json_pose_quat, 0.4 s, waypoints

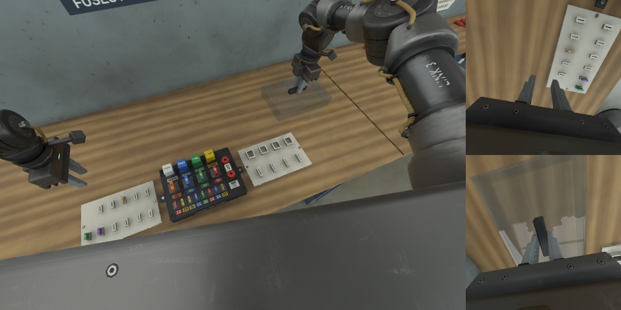R 671 -372 67, 0 -1 -100, -98 -22 0, 17. L 375 379 116, 0 0 -100, -98 -19 0, 32. Base. Camera 115 -11 601, 47 -8 -88, -16 -99 0
{"right": {"position": [0.671, -0.372, 0.067], "rotation": [0.003, 0.781, -0.625, 0.001], "gripper": 0.017}, "left": {"position": [0.375, 0.379, 0.116], "rotation": [0.000, 0.771, -0.636, -0.001], "gripper": 0.032}, "base": [0.000, 0.000, 0.000]}

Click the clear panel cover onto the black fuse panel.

{"right": {"position": [0.652, -0.348, 0.100], "rotation": [0.003, 0.782, -0.623, -0.001], "gripper": 0.000}, "left": {"position": [0.375, 0.379, 0.117]}, "base": [0.000, 0.000, 0.001]}
